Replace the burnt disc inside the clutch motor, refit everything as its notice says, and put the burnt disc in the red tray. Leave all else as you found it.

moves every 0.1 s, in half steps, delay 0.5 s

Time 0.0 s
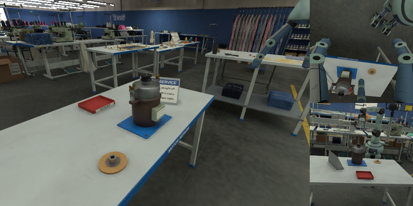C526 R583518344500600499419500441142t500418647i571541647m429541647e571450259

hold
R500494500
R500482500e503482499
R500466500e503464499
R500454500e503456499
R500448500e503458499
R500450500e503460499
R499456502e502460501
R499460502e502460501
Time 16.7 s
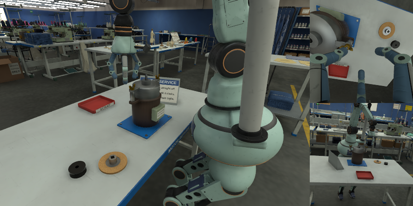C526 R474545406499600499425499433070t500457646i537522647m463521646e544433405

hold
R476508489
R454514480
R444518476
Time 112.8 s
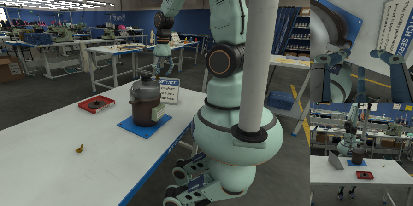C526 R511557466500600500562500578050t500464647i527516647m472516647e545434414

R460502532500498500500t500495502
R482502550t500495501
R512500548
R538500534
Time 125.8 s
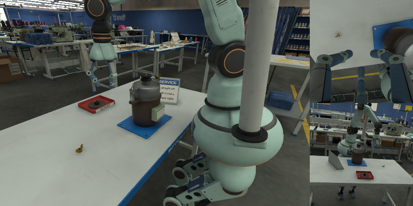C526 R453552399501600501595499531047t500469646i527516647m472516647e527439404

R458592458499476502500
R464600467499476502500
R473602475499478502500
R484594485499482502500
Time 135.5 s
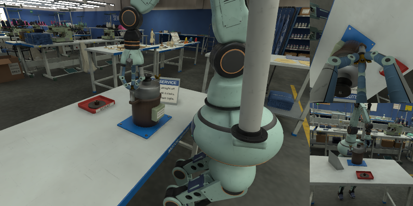C526 R479557414500600500412500548017t500485646i517507647m486509646e541434407

R500498500500494500500
R500498500500454500500
R498496499500412500500
R497496501502394501500i499500500
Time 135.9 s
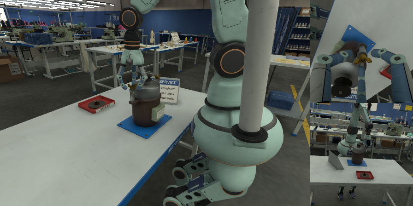C526 R479557414500600500412500548048t500469646i530517646m473516646e541434407

R496496502502398501500
R481498507500436500500
R467498507500478500500
R486500489
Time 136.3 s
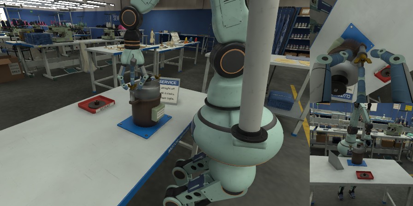C526 R479557414500600500403500525048t500468646i528516646m473516646e541434407

R511500464
R502500453500498500500
R474500455
R450502482t500502500
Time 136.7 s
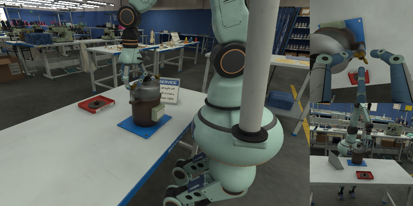C526 R476556415500600500405500468047t500468646i527516646m473516646e540434407

R446502513
R467502540t500504499
R492500557t500504499
R525500550502498501500
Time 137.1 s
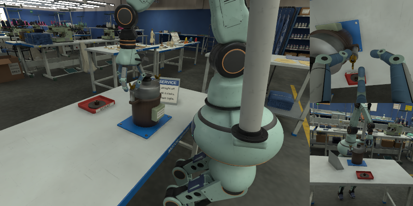C526 R475556408500600500406500466049t500466647i527516646m472516646e539435406

R549500527
R555502493500498500500t500496501
R542502465500498500500
R509500449500498500500t500495501
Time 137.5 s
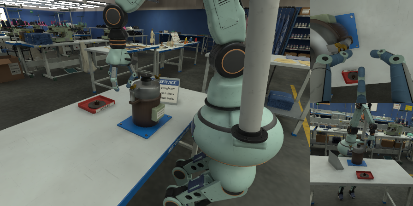C526 R466556411500600500406500467046t500470646i527516646m472516646e532437407

R478500450t500496501
R455502473t500499501
R447502501t500502500
R460500532500498500500
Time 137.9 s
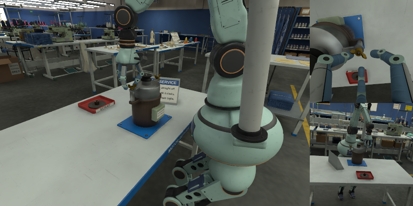C526 R475556414500600500406500466045t500471646i527516646m472516646e538435407

R482500553t500505499
R515500555t500502500
R543500537
R553502503500498500500t500497501
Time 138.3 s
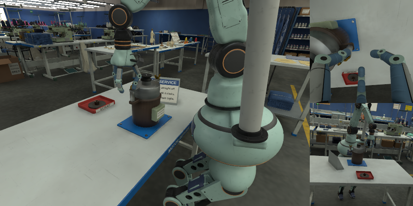C526 R470556407500600501406500465050t500464648i527516646m472516646e536436406

R546502473500498500500
R520500454500498500500t500495501
R490500449
R462502466
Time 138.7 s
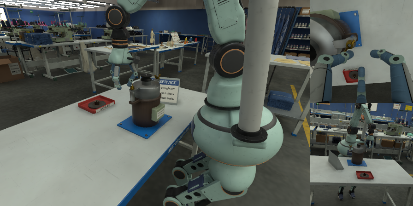C526 R469556415500600500406500465045t500472646i527516646m472516646e533437408

R448500492t500502499
R453500524500498500500t500505498
R471500548t500505498
R501500558t500503499
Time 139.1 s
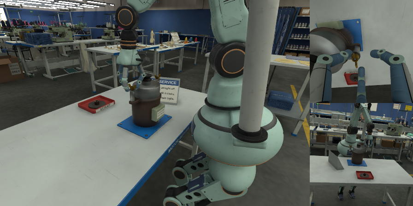C526 R476556409500600500407500463048t500467647i527516646m472516646e539435406

R533500545t500501500
R551500514500496500500t500497501
R550500482t500495502
R529502459t500495502
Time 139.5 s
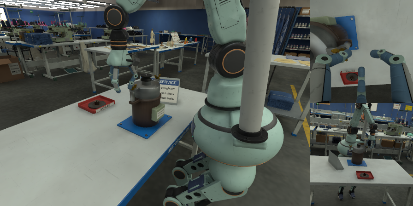C526 R467557409501600501407501463047t500468646i527516646m472516646e533437406

R501502451t500495502
R470500462
R452500483t500501500
R452500515499498502500t500505499
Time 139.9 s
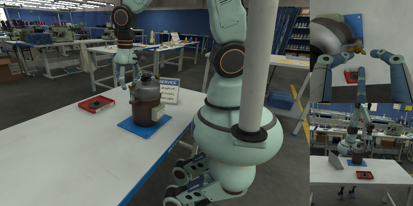C526 R473557415500600500408500462045t500472645i527516646m472516646e536436408

R468500539
R487500549t500504499
R508500543
R522500529
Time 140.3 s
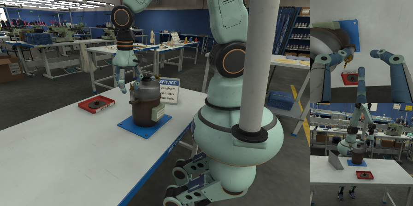C526 R472557406501600501408501461051t500463648i527516646m472516646e537435406

R531500515t500496500
R530500505t500495501
R525500497t500494501
R523500491t500493502
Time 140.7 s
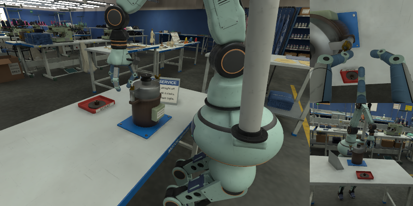C526 R467557413500600500408500461045t500472646i527516646m472516646e532437407

R520500484
R515498481t500492502
R511500479
R512500482
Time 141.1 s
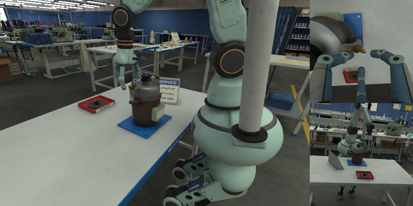C526 R472557415500600500408500461044t500473645i527516646m472516646e536436408

Rt500494501
hold
hold
R510502495
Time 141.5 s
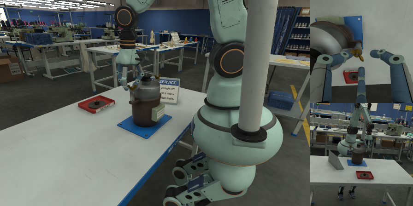C526 R474556413499600500409499460046t500470646i527516646m472516646e539435407

R509500501
R503496509
R497490515t500489501i506503500m494503500
R495470511t500485499i514508500m486508500
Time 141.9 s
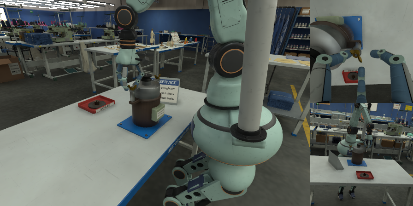C526 R474556413499600501409499458047t500468646i527516646m472516646e539435407

R499448502t500489499
R504434491t500495499
R506430483i504502500
R505438482t500501500
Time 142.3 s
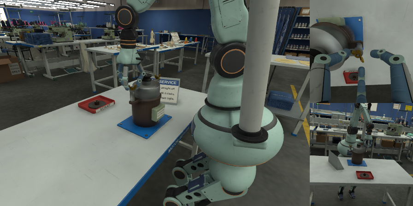C526 R475556414500600500408500460051t500463647i527516646m472516646e539435407

R503454485
R503474492
hold
hold
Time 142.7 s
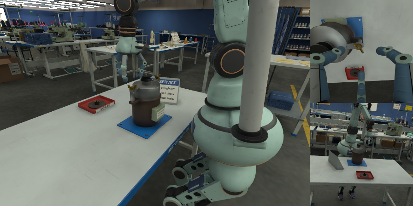C526 R475544414500600500408500461079t500451646i540523646m459524646e545433406

hold
hold
hold
hold
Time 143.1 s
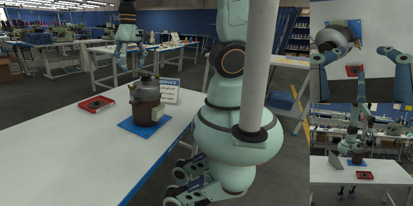C526 R476536411500600500408500461079t500452647i541524646m459524646e552432405

hold
hold
hold
hold
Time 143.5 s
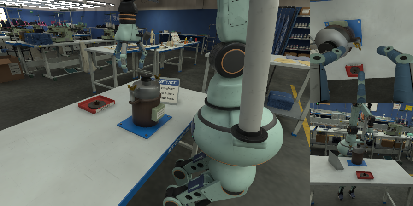C526 R476536411500600500408500461079t500452647i541524646m459524646e552432405

hold
hold
hold
hold
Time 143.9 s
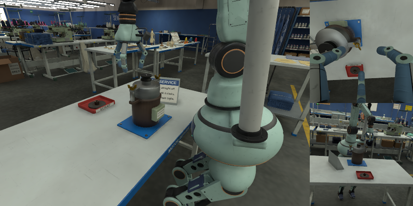C526 R476536411500600500408500461079t500452647i541524646m459524646e552432405

done
